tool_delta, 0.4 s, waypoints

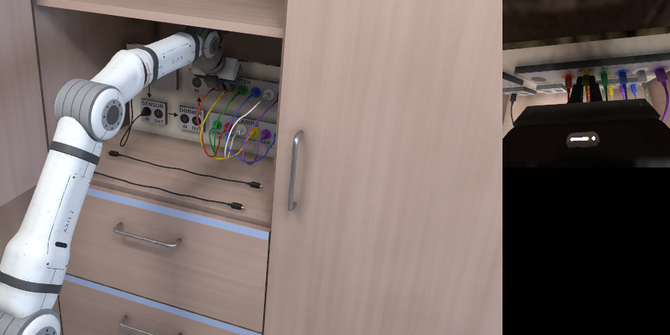R -39 464 1455, 27 67 69, 93 0 -37, 11. Base. Camera 655, 2 43 90, 100 -5 0

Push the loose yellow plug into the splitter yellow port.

R500500500500500500515 B500500500
